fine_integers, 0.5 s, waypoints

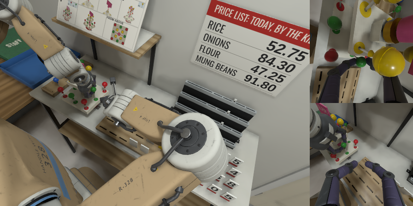R 412 2 1071, 45 62 -64, 81 -59 0, 17, tips 0 -17 146, 0 17 146. L 413 159 999, 37 29 -88, 78 41 46, 19, tips 0 18 146, 0 -18 146. Base. Camera 118 -365 1617, 55 32 -77, 62 -78 12
41205,205,107068,-22666,-11480,-10595,1702,0,-1700,14566,0,1662,14639,41343,15895,99865,14697,24860,6730,1949,0,1790,14605,0,-1818,14629,0,0,0

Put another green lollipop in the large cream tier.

41203,205,107069,-22678,-11490,-10587,1732,0,-1724,14526,0,1683,14648,41398,15988,99353,14542,24772,6468,451,0,874,14299,0,-612,14212,-4,-4,-4
